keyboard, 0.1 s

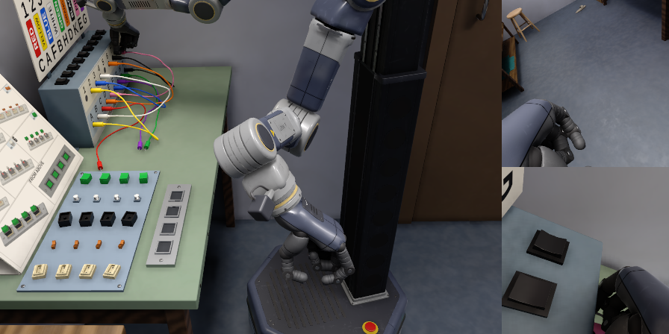R -456 618 1518, -19 98 -9, 25 14 96, 0, tips 13 36 106, 19 56 109, 6 46 63, -10 43 55, -22 42 51. L 73 576 492, -8 97 -22, -100 -7 6, 10, tips 18 -29 106, 18 -65 107, 6 -43 74, -10 -40 66, -22 -39 59. Base. Camera 1531, -2 58 81, 100 4 0

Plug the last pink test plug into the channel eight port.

R> d1 f1 w1 thumb -3 -8 3 index -1 9 4 B 0 0 0.1
